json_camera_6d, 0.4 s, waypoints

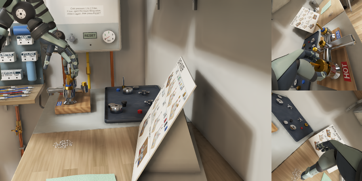R -253 -83 1035, 2 97 26, 99 -6 14, 81, tips 13 -10 103, 18 89 104, 3 90 105, -11 90 102. L -319 -76 1507, 2 96 27, -74 -16 65, 36, tips 13 -14 104, 20 -63 105, 5 -63 105, -8 -34 52. Base. Camera 433, -2 -97 -26
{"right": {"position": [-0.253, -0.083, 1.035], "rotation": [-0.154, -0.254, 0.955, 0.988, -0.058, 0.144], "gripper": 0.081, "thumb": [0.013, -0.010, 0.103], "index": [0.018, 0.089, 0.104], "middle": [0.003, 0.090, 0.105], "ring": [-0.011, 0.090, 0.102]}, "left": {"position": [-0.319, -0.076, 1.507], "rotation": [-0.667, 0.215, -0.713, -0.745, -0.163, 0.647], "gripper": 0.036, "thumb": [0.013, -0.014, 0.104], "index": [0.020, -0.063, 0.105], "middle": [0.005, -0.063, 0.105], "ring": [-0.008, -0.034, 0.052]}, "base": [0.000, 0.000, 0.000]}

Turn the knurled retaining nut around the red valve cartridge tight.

{"right": {"position": [-0.253, -0.083, 1.035], "rotation": [-0.154, -0.253, 0.955, 0.988, -0.058, 0.143], "gripper": 0.081, "thumb": [0.013, -0.010, 0.103], "index": [0.018, 0.089, 0.104], "middle": [0.003, 0.090, 0.105], "ring": [-0.011, 0.090, 0.102]}, "left": {"position": [-0.319, -0.075, 1.506], "rotation": [-0.999, 0.033, -0.019, -0.027, -0.270, 0.962], "gripper": 0.022, "thumb": [0.014, -0.030, 0.101], "index": [0.019, -0.055, 0.104], "middle": [0.005, -0.056, 0.103], "ring": [-0.008, -0.034, 0.049]}, "base": [0.000, 0.000, 0.000]}
